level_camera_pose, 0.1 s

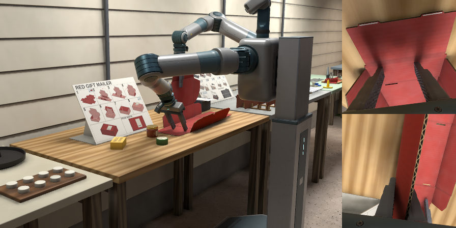R 45 315 2272, -1 100 2, 82 2 -57, 15. L 46 515 2102, 31 84 45, -82 0 57, 63. Base. Camera 534, 0 21 98, 100 0 0
R511579818499600502582502443015 L511629776531584545418500557063 B500500500

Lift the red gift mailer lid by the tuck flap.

R510580816498600501582502443000 L511631775530585544417500556063
